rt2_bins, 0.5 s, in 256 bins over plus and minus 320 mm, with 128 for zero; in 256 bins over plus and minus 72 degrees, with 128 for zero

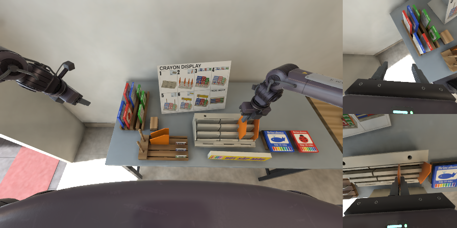R 481 -371 158, -1 0 -100, -1 -100 0, 3. L 512 397 291, 38 1 -93, -53 -82 -22, 66. Base. Head 0 57. Camera 126 0 769, 54 0 -84, 0 -100 0

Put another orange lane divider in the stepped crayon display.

0 128 128 113 128 128 128 254 128 128 128 128 128 128 102 128 128 128 128 128
